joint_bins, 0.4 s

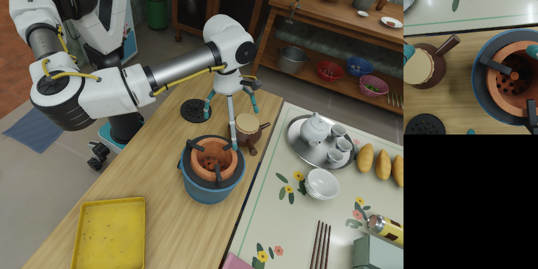R joints 91 33 -77 90 -103 90 -6, 624 -58 975, 27 6 -96, -45 -87 -18, 175, tips 0 -97 200, 84 48 200, -83 49 200. Torso joints 318. Camera 750 -540 1539, -26 55 -80, 84 53 9

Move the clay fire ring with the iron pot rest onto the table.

130 145 135 137 130 135 176 255 128 128 128 128 128 128 128 128 128 128
